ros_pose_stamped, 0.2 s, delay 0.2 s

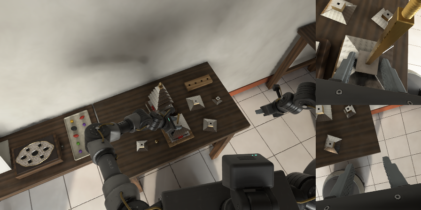R 476 -398 1053, 35 7 -93, 21 -98 0, 54. L 545 15 896, 16 -65 -74, -97 -24 0, 48. Base. Camera 39 190 2095, 47 -6 -88, -17 -99 -2
right_pose: {position: {x: 0.4763, y: -0.3983, z: 1.0532}, orientation: {x: -0.978, y: -0.103, z: -0.181, w: 0.017}}
right_gripper: {position: 0.0538}
left_pose: {position: {x: 0.5453, y: 0.0148, z: 0.8961}, orientation: {x: 0.734, y: -0.576, z: 0.283, w: 0.221}}
left_gripper: {position: 0.0484}
base: {forward: 0.0000, left: 0.0000, turn_left: 0.000}

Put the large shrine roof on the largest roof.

right_pose: {position: {x: 0.4803, y: -0.3942, z: 1.0500}, orientation: {x: -0.978, y: -0.103, z: -0.181, w: 0.017}}
right_gripper: {position: 0.0597}
left_pose: {position: {x: 0.5442, y: 0.0183, z: 0.8993}, orientation: {x: 0.734, y: -0.576, z: 0.283, w: 0.220}}
left_gripper: {position: 0.0522}
